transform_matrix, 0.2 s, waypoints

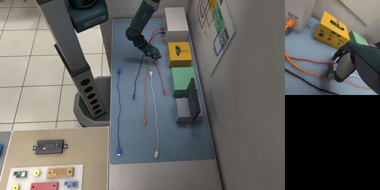R 325 -226 32, 7 7 -100, 63 -78 -1, 10, tips 18 29 106, 18 64 108, 6 43 75. Base. Camera -171 -873 1076, 26 39 -88, 85 -53 1
matrix: 0.776 0.627 0.068 0.325 0.623 -0.779 0.069 -0.226 0.097 -0.011 -0.995 0.032; gripper: 0.010; thumb: 0.018 0.029 0.106; index: 0.018 0.064 0.108; middle: 0.006 0.043 0.075
base: 0.000 0.000 0.000

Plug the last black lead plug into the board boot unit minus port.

matrix: 0.616 0.787 -0.044 0.314 0.782 -0.617 -0.085 -0.242 -0.094 0.018 -0.995 0.032; gripper: 0.009
